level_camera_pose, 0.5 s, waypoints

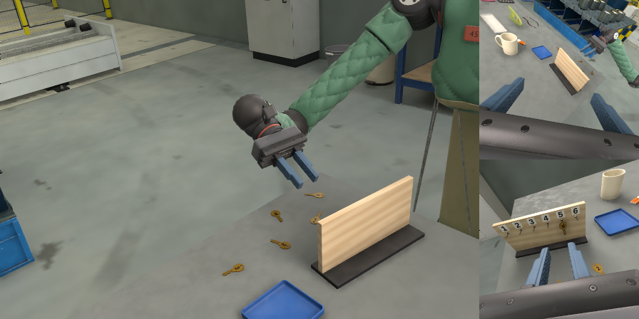R 87 484 791, 48 43 -77, -85 0 -53, 30. L 480 309 559, -85 49 19, 17 -9 98, 110. Camera 609, -5 47 88, 99 10 0
R522621448548543423415500447030 L620577390415549519517491598110

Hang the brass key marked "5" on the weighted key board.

R519617453546550427415500447030
